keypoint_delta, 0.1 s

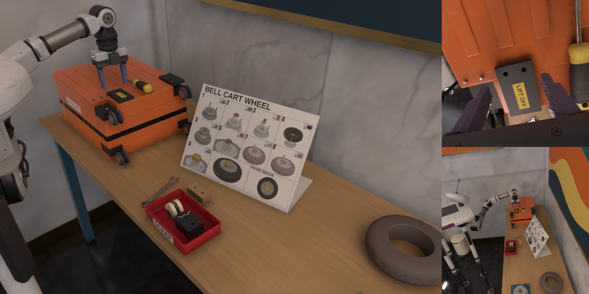R -376 488 1162, 0 100 -1, 75 0 66, 68. Base. Camera 745, 0 55 84, 100 0 0

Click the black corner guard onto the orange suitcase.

R499504501501500501500500501 B500500500
